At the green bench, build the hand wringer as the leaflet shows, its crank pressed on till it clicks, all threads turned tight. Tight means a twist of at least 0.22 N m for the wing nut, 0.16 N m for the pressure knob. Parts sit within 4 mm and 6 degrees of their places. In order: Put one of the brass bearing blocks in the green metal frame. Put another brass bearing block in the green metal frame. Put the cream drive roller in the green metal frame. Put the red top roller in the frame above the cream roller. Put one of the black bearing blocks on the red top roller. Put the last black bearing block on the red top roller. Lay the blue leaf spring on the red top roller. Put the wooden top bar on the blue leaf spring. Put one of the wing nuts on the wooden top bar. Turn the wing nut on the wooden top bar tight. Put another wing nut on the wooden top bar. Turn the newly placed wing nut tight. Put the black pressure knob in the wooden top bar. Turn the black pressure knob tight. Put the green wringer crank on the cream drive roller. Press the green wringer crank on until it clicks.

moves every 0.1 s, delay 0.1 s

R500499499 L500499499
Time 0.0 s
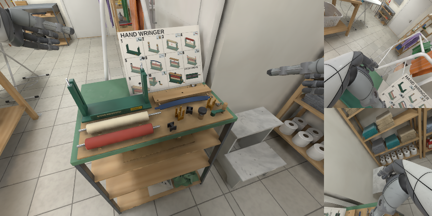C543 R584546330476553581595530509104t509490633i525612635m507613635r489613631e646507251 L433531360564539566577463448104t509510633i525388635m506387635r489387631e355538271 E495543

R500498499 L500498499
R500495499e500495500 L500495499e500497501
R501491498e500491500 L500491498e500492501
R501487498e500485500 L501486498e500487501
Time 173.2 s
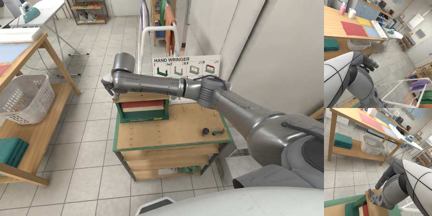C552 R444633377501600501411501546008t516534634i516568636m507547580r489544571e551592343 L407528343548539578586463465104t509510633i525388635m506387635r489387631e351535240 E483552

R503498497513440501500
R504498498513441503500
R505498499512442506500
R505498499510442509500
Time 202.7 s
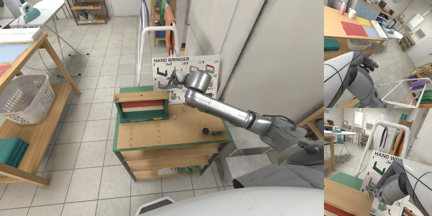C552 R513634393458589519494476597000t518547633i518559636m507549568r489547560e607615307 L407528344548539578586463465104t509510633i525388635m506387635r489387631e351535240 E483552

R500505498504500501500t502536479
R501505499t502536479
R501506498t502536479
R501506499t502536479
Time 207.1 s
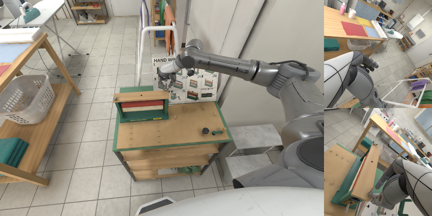C552 R510632393500599512400500501008t516533635i517568635m507547580r489543572e605576337 L407528344548539578586463466104t509510633i525388635m506387635r489387631e351535240 E483552

R503500497512446506500
R503504498509456506500
R502508498505470504500
R501512499500494500500
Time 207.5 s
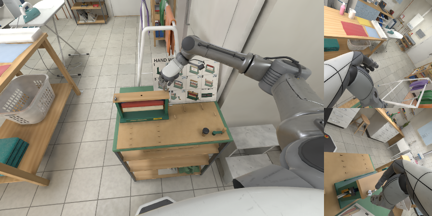C552 R510632393480595523425500434008t516533635i517568635m507547580r489543572e599576340 L407528343548539578586463465104t509510633i525388635m506387635r489387631e351535240 E483552

R499513499496518497500
R499508499492538494500
R498502499489549494500
R498498501488555496500
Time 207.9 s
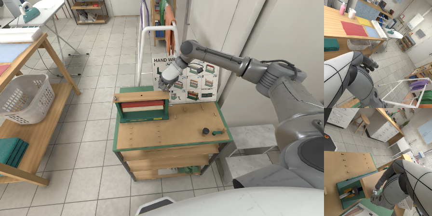C552 R510637392487597521415500447008t516533635i517568635m507547580r489543572e600578339 L407528343548539578586463465104t509510633i525388635m506387635r489387631e351535239 E483552

R499499502487556499500i500499500
R499499502487556502500
R500499502488555504500i500498500
R502500501489555506500
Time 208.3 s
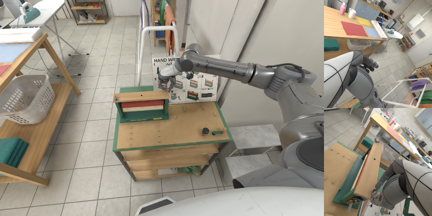C552 R509637393501600502405501531008t516533635i517568636m507547580r489543572e605581335 L407528344548539578586463465104t509510633i525388635m506387635r489387631e351535240 E483552

R503500501490556509500
R504500500492556511500
R504500499494556512500
R504501498497556513500
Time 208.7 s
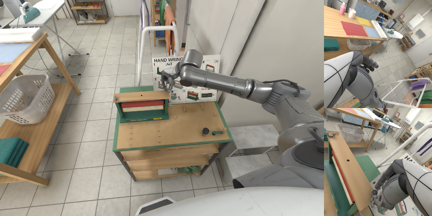C552 R510637393486599492454501589008t516533635i517568636m507547580r489543572e604597327 L407528343548539578586463465104t509510633i525388635m506387635r489387631e351535240 E483552

R504501497499553512500i499499499
R503501496501544510500
R502501497501532507500
R502500498501518504500
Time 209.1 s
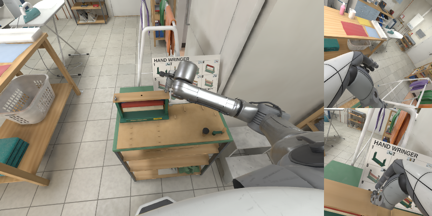C552 R510637393469595504514500599008t516533635i517567635m507547580r489543572e597610321 L407528344548539578586463465104t509510633i525388635m506387635r489387631e351535240 E483552

Ri499500500
hold
hold
R501497500500488497500t500501499e509487507
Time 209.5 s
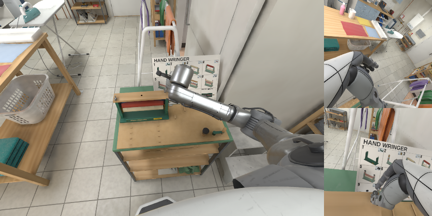C552 R510637393467594510529500596008t516533635i517567635m507547580r489543572e594614319 L407528344548539578586463465104t509510633i525388635m506387635r489387631e351535240 E483552

R500494501499474493500
R499492501500458489500
R499491501501447487500i500501500
R499490501504441487500
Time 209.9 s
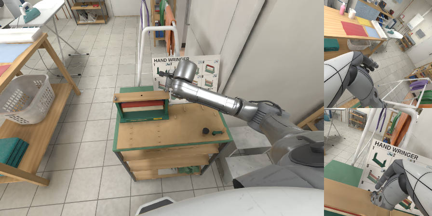C552 R509636393475597499496500600007t516534634i517567635m507547580r489543572e600606324 L407528344548539578586463465104t509510633i525388635m506387635r489387631e351535240 E483552

R498490500507439488500
R498491498510439490500
R499491497512439492500
R501494497513439494500
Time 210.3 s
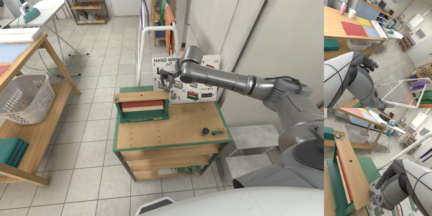C552 R509633393497600496423500564007t516534634i517568635m507547580r489543572e606585332 L407528343548539578586463465104t509510633i525388635m506387635r489387631e351535240 E483552

R502496497514439497500
R502498497514439501500
R503498497514439504500
R503499497513439507500
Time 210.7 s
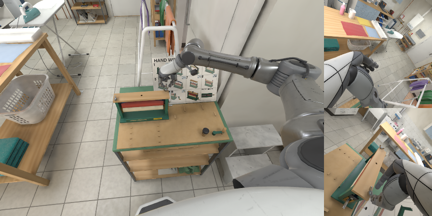C552 R510632393498599516401501483007t516534634i517568635m507547580r489543572e604574338 L407528343548539578586463466104t509510633i525388635m506387635r489387631e351535240 E483552

R504499498511439509500
R504500500508439511500
R503500502506441513500
R502504501503450512500
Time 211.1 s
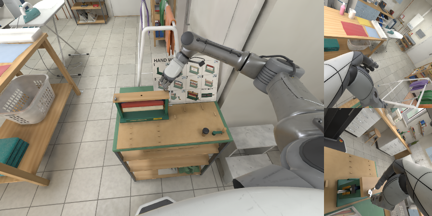C552 R510632393465592517457500410007t516534634i517568635m507547580r489543572e589577344 L407528343548539578586463466104t509510633i525388635m506387635r489387631e350535240 E483552

R501508500501465508500
R500511498500491501500
R499512496499517494500e509504496
R499507495498540489500e532503489
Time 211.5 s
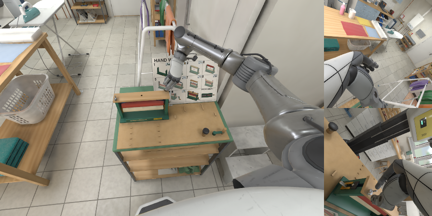C552 R510635393452588503493499400007t516534634i517568635m507547580r489543572e581578346 L407528343548539578586463466104t509510633i525388635m506387635r489387631e351535239 E483552

R499501496495553487500e540500485
R498498497492560488500i500499500e538498485
R497498498490561490500t501506499i501493499m500500498r500500498
R496498499489560494500t501512497i502488496m500500496r500500497
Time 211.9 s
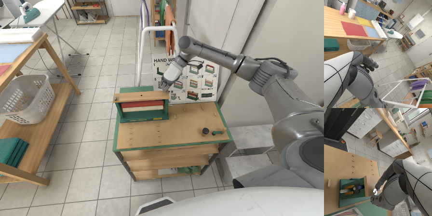C552 R510637393478595521432500426008t516533634i517568635m507547580r489543572e595578341 L407528343548539578586463465104t509510633i525388635m506387635r489387631e350535240 E483552

R497499500488559497500t501513497i502487496r500500497
R499498501487558500500t500507498i501492497m500500497r500500497
R500499501486558502500t499502499i500496499m500500497r500500497
R501499501486559505500t499500500i500499500m500500497r500500497
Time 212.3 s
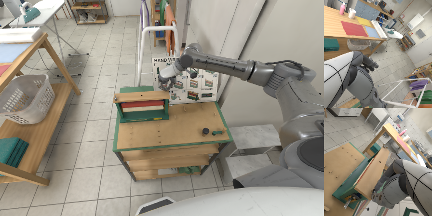C552 R510637393501599511400501500000t517540633i518563634m507547576r489543568e604577337 L407528343548539578586463465104t509510633i525388635m506387635r489387631e351535240 E483552

R502499501488560507500t499498500i499500500m500500497r500500497
R503500500490561510500t499499501i500501501m500500497r500501498
R504500500492561512500t499498500m500500499r500501500
R504501499494562514500i499501500m500500501r500501501
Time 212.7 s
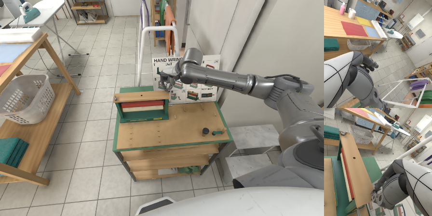C552 R509637393493600493433501574002t516537633i517564635m507548573r489544564e606588331 L407528343548539578586463465104t509510633i525388635m506387635r489387631e351535240 E483552

R504501498497561514500t499499500i499501500m500500503r500500502
R504501497500552513500m500500503r500500503
R503501497501540509500i500501500m500500503
R502501497501524505500
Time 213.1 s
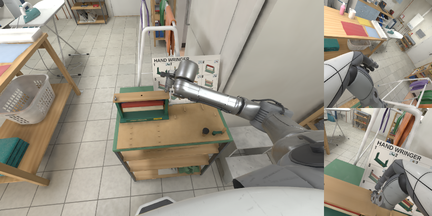C552 R510637393470595502508500600005t516535634i517565635m507547575r489544566e599608322 L407528344548539578586463465104t509510633i525388635m506387635r489387631e351535240 E483552

Rm500500502r500499501
Rr500499501
Ri500499500
Rt500502500i500498500
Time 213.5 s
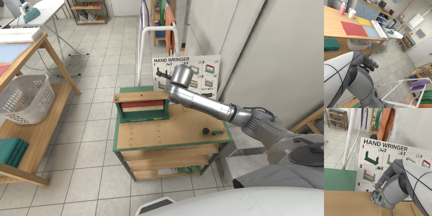C552 R510637393467594509529500596006t516535634i517566635m507547577r489544568e594614320 L407528344548539578586463465104t509510633i525388635m506387635r489387631e351535240 E483552

R501497500500491497500m500500499r500501499e507489507
R500494501499478494500m500500498
R500492502500462491500
R499491502501449488500t500499500i500501500
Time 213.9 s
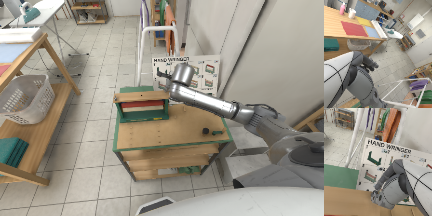C552 R510637393470595505515500599004t516536634i517565635m507547576r489544568e597609322 L407528344548539578586463465104t509510633i525388635m506387635r489387631e351535240 E483552

R499490501504441486500t499497500i499503500m500499504r500499504
R498489500506439487500
R499490499509439489500
R499491498511439491500m499501501
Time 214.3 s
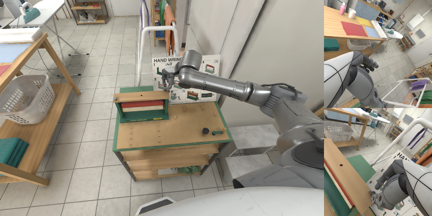C552 R509634393491599494442500581006t516534634i517567635m507546579r489544571e605590330 L407528344548539578586463465104t509510633i525388635m506387635r489387631e350535240 E483552

R500493497513439494500
R501496496514439497500
R502498497514440500500
R503498497513441503500
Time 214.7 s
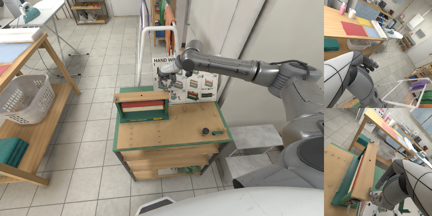C552 R510632393502599510400501509007t516534634i517567635m506547580r489543572e606575337 L407528343548539578586463465104t509510633i525388635m506387635r489387631e351535240 E483552

R504498498512440506500
R504499498511439509500
R504499500509439511500
R503500501507440513500
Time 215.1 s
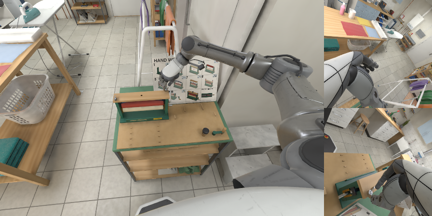C552 R510632393475594522434500425008t516534634i517567635m506547580r489543572e595576342 L407528343548539578586463466104t509510633i525388635m506387635r489387631e351535240 E483552

R503503501504448512500
R501507501502460509500
R500510499501483503500
R499512497500509497500e502503498
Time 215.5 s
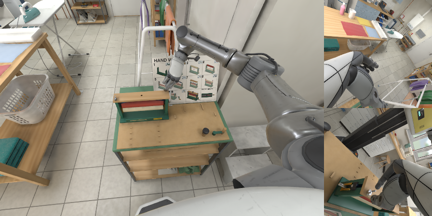C552 R510633393453588504490500400008t516534634i517567635m506547580r489543572e582577346 L407528343548539578586463466104t509510633i525388635m506387635r489387631e351535239 E483552

R500509496498534491500
R500503495496550488500
R498498496493558488500
R496497498490561489500e533494487
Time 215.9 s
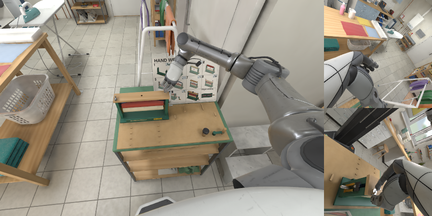C552 R510638393466593517455500411008t516533634i517568635m506547580r489543572e591579343 L407528343548539578586463465104t509510633i525388635m506387635r489387631e351535239 E483552

R496498499488561492500e526492490
R496498500487560495500
R498498501487559499500
R499498502487558502500
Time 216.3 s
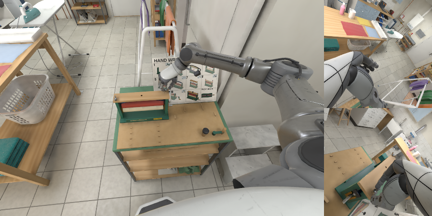C552 R510637393497599516403501475009t516533634i517568635m506547580r489543572e602576339 L407528343548539578586463465104t509510633i525388635m506387635r489387631e351535240 E483552

R501499502487558504500
R501499502488559507500
R502500501489560509500
R504500500491561511500i499499501
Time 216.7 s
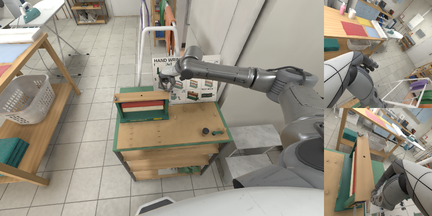C552 R509637393499600497416501554008t516533634i517568635m506547580r489543572e606582334 L407528343548539578586463465104t509510633i525388635m506387635r489387631e351535240 E483552

R504500499494561513500
R504501498497561514500
R504502497499555513500
R503501497501543510500
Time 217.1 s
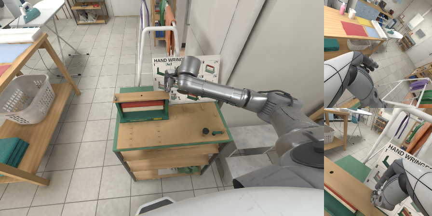C552 R510637393476597496486500599008t516533634i516567636m506547580r489543572e603601325 L407528343548539578586463465104t509510633i525388635m506387635r489387631e351535240 E483552

R502501497502528506500i500500499
R502501498501513502500
R502500499500504500500
hold
